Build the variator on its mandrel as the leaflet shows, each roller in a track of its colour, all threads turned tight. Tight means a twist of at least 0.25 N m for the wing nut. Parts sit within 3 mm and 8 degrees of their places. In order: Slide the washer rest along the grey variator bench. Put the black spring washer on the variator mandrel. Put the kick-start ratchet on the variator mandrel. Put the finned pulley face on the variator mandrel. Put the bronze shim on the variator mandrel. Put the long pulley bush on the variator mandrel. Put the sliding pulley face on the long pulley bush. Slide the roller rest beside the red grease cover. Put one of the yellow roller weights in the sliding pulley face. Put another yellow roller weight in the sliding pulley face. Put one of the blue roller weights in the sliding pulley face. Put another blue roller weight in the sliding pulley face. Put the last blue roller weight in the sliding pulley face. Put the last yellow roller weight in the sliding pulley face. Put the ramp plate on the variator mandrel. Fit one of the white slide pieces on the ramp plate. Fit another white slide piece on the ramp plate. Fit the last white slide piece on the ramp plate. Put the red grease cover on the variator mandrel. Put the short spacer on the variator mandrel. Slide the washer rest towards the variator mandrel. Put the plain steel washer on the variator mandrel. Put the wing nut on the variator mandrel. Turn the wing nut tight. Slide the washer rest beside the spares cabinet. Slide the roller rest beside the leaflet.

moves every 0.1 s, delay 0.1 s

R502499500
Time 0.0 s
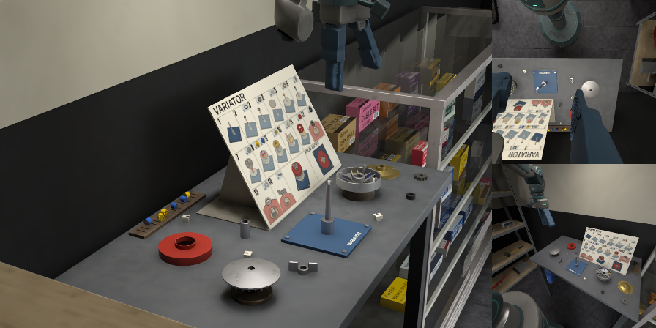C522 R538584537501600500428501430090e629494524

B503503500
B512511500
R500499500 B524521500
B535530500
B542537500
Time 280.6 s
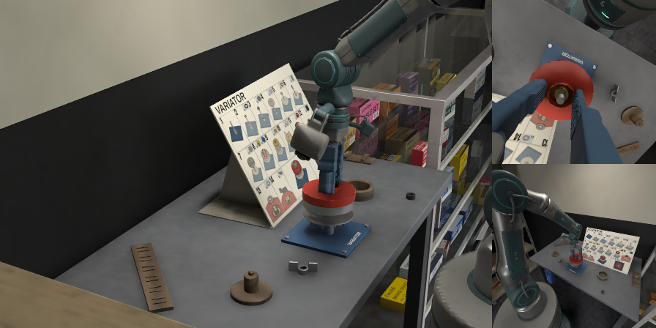C522 R541652581496600493464492407046e604531538

R512480504500502500500
R524481512499505500500
R538491520499508500500
R547503525499511500500
R551511528499512500500
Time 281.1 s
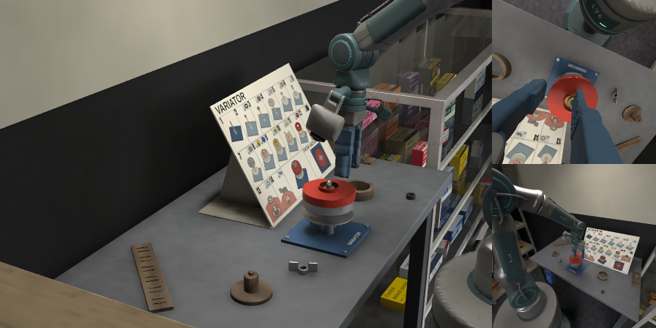C522 R552645586495600492456491411046e610529534

R550514530499512500500
R547517532499512500500
R544520535499512500500
R539523538499512500500
R535526541499512500500
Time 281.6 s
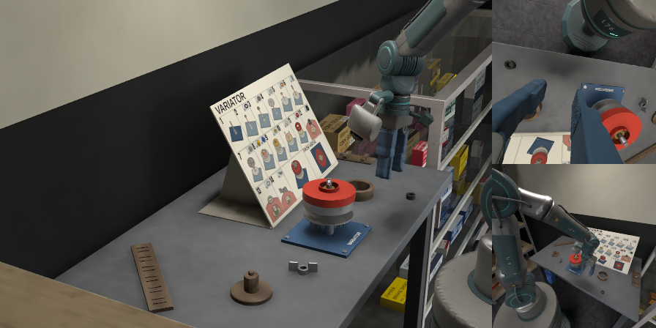C522 R577654603491599490438486423046e614530540

R532528542500512499500
R529529543500512500500
R526528541500511500500
R523525537500510500500
R518519527500508500500
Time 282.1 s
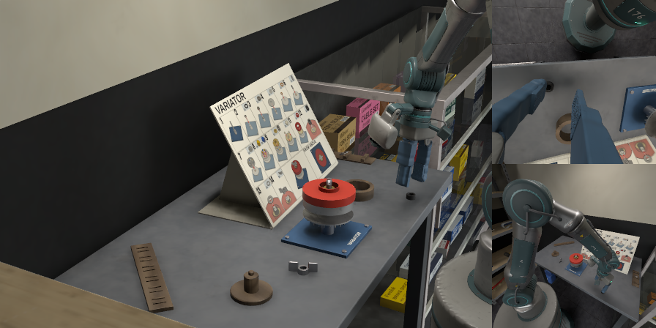C522 R592668624488599489424484437046e614536562

R512512518501505500500
R505505508
R501501502501501499500
hold
hold
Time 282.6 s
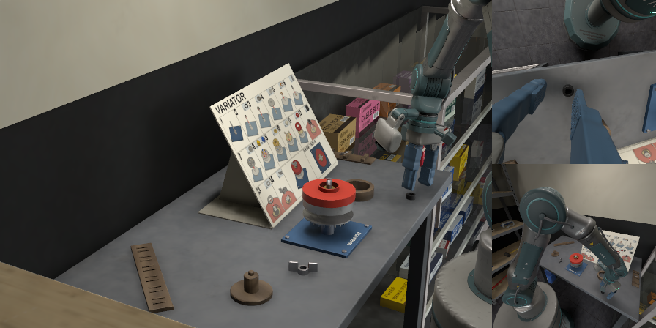C522 R596673631487599490420484442046e615541571

hold
hold
hold
R499499498
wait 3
R499502497500500500479
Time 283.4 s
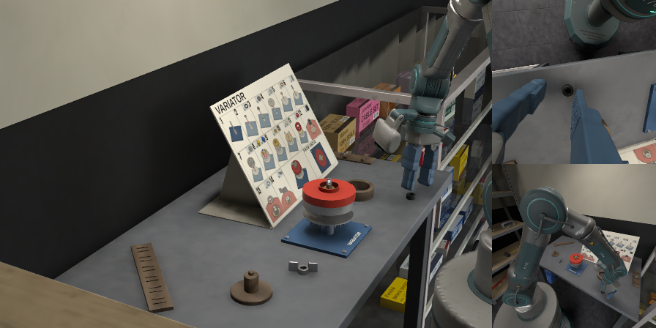C522 R596673631487599490420484442046e615541571

R497507496
R497512497
R498513498
R500511498
R500507498
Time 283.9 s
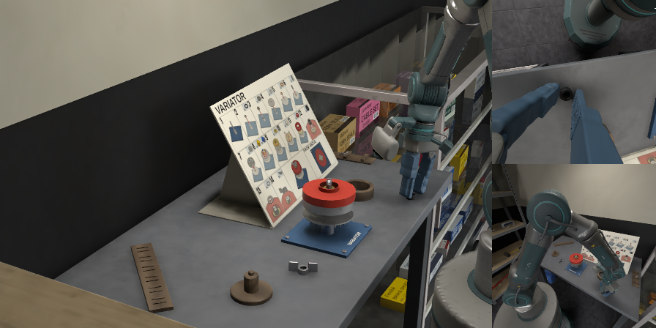C522 R595678630487599490420484442025e614542574

hold
hold
hold
R500499499501500500475
hold
hold
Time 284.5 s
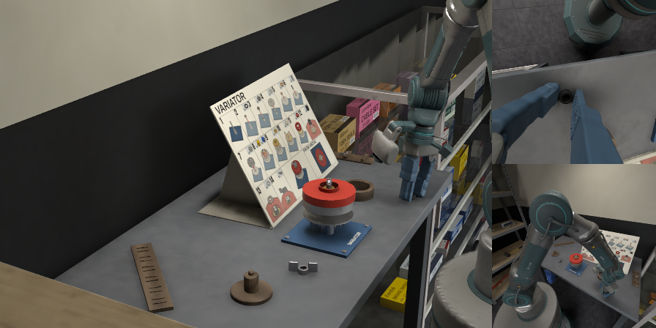C522 R595680630487599491420484442022e614543575

hold
R500494499
R499486498
R494477493
R485469486
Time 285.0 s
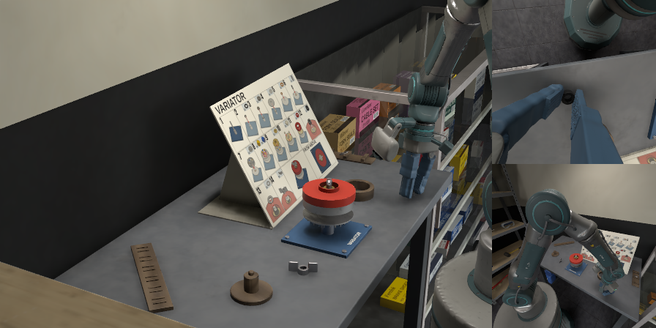C522 R595676630487599491420485442019e614542573

R476467478
R469469471
R465472467
R463472467499500501500
R463472467
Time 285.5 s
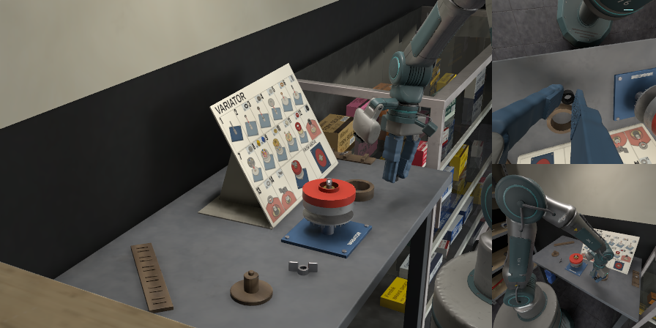C522 R580661617488599492420486442019e611534557

R464472467
R464472467
R463473466
R462476466
R461480465
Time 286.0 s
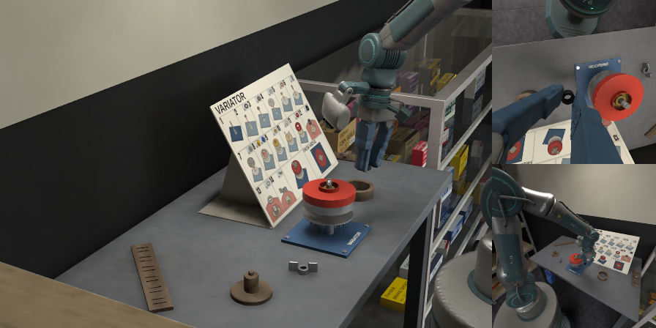C522 R559646599488599492420486442019e611530539

R461485466
R463490467
R470494473
R479497481
R488498489
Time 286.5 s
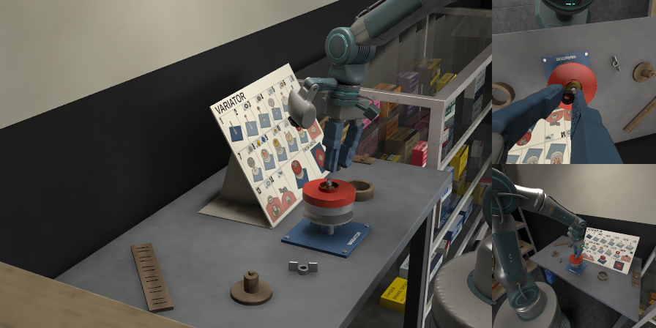C522 R543642586488599492420485442019e610529534

R495499495499500501500
hold
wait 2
R501499500
hold
R502499501
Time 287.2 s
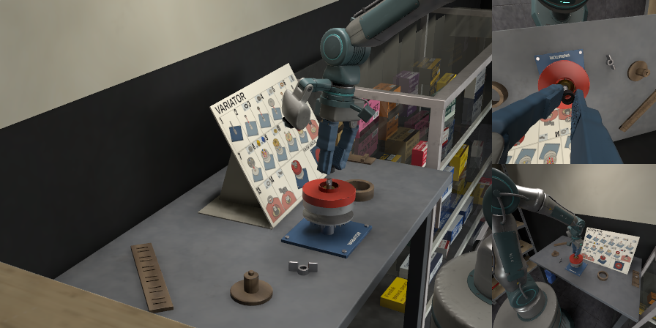C522 R540642584487599491420484442019e609530534

hold
hold
hold
R501505499
R501510500
R501512500
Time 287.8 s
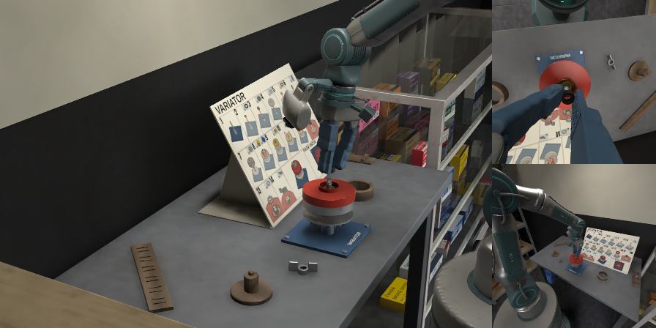C522 R541643584487599491420484442019e609530535

R501509500
R501507499
R501507499
R501507499
R501506499
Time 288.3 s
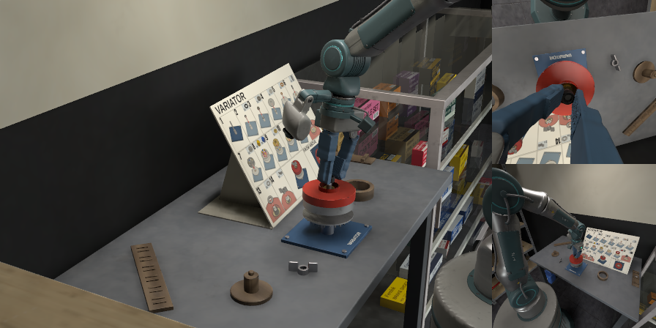C522 R541648584487599491420484442019e607530537

R501503499
hold
hold
hold
R501499500500500500510
R501499500500500500506
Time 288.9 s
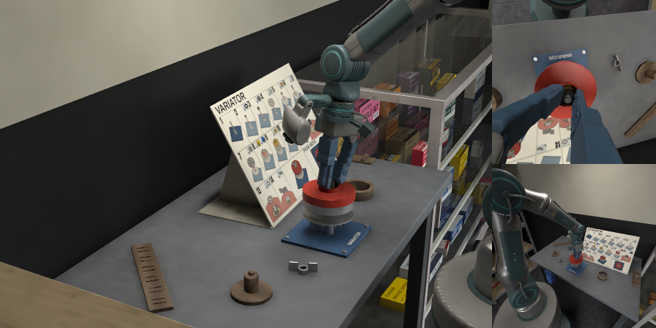C522 R541650584487599491420484442019e606530538

hold
hold
R501499499
hold
hold
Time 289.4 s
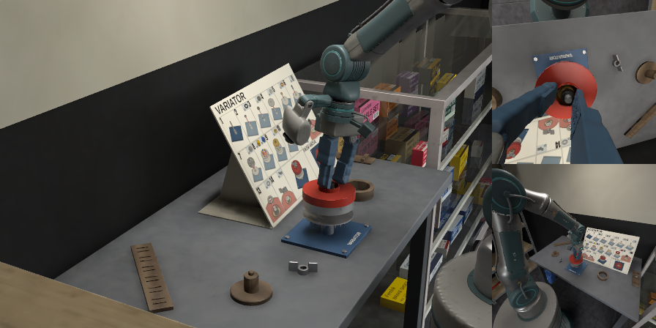C522 R541650584487599491420484442025e606530538

hold
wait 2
R500490499
R501482501
R509481514500498500500
R518487530501496500500
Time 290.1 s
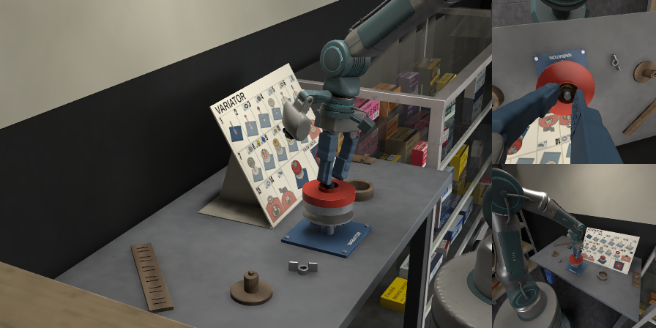C522 R541646585487599491420484442025e608530536

R526494544501494499500
R530498551502494498500
R533501555502493498500
R533502555502493499500
R533502555502493499500
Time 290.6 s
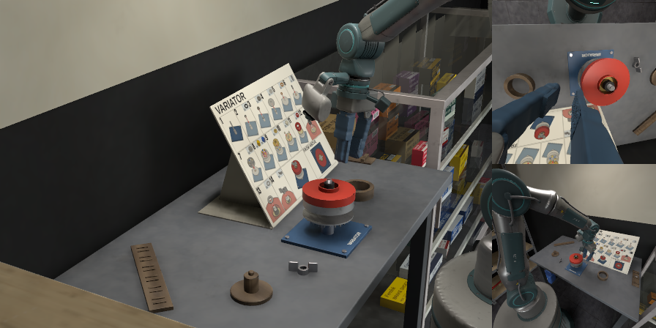C522 R554644606489599491426486434025e607531544

R533502555503493498500
R532501555503493498500
R531502554503493498500
R528505554503493498500
R524508552503493499500
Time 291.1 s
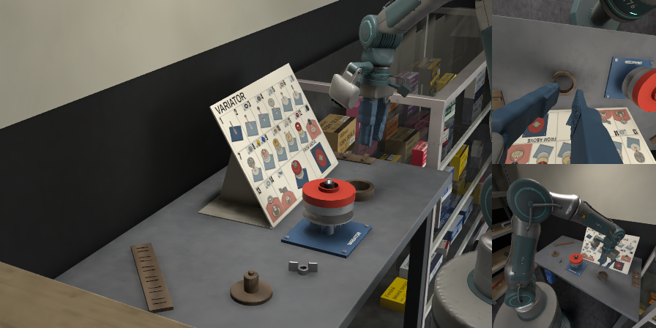C522 R572645637492599493436489424025e607538564

R518512550503494499500
R512516547503495499500
R506519543503495499500
R503520541502495499500
R501520539502495499500
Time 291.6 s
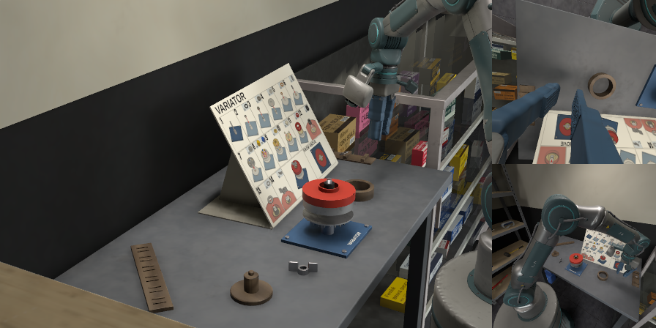C522 R580652660493600495443492418025e607547580

R501521539503495499500
R500522537503495500500
R499522535503495500500
R496523529502495500500
R493522522502496500500
